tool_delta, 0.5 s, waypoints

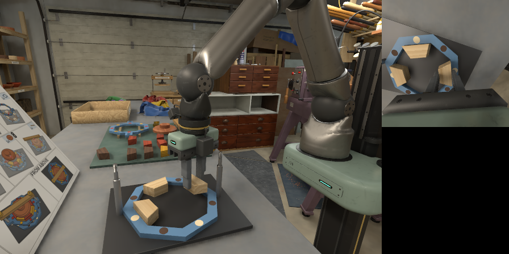R 10 245 419, 0 100 0, 77 -1 64, 29. Base. Camera 293, 0 27 96, 100 -1 0

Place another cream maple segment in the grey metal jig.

R500500514500500501489 B500500500
